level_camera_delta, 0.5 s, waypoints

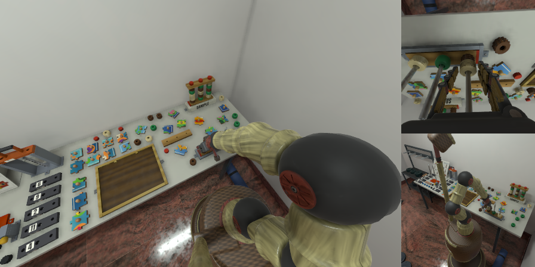R 23 750 400, -19 91 37, -89 0 -46, 54. Base. Head -9 56. Camera 831, 0 83 56, 100 0 0

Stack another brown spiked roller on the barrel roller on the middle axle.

R501481498500500500505 B500500500
